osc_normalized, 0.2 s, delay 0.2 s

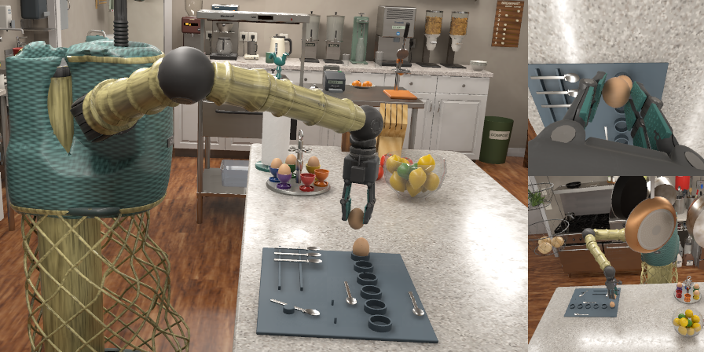R 775 -310 124, -1 0 -100, 98 -18 -1, 40. Base. Camera 750 -1898 665, -13 95 -28, 99 15 4

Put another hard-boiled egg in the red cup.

[-0.091, 0.288, 0.012, 0.002, 0.001, 0.056, 0.33, 0.000, 0.000, 0.000]
